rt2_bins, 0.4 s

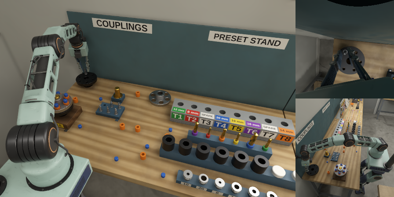R 718 277 95, 19 8 -98, 35 -94 -1, 24. Base. Camera -225 -414 797, 72 21 -66, 28 -96 -1

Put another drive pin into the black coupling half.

0 101 104 152 127 131 141 211 128 128 128
